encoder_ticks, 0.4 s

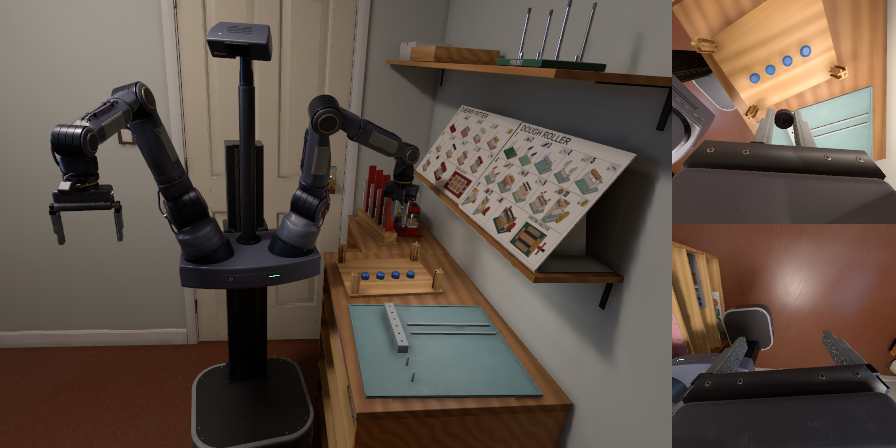R joints -11 1 -29 93 -19 81 -16, 364 -400 349, 0 0 -100, 0 -100 0, 110. L joints -40 30 -130 113 25 68 47, 164 488 276, 1 0 -100, 61 79 1, 26. Torso joints 575. Base. Camera 1373 -139 772, -88 29 -37, 29 95 7
1925,2060,1721,3102,1834,2965,1869,110,1597,2388,570,3332,2333,2817,2579,26,575,0,0,2048

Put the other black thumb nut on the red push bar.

1925,2060,1721,3104,1834,2963,1870,110,1771,2312,481,3203,2315,2928,2730,19,576,0,0,2048
